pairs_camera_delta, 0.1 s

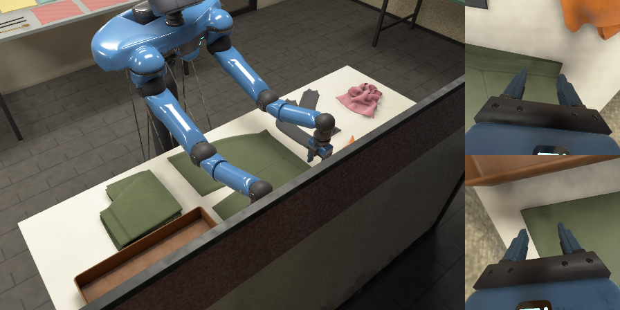R 91 279 1416, 0 72 69, -61 -55 57, 60. L 354 37 1667, 0 72 69, 61 55 -57, 60. Base. Camera 1246, 0 -72 -69

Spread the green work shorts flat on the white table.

R: position x=-2 y=+7 z=+0 grip=-3 | L: position x=+1 y=+6 z=+2 grip=-3 | base forward=+0 left=+0 turn_left=+0.0
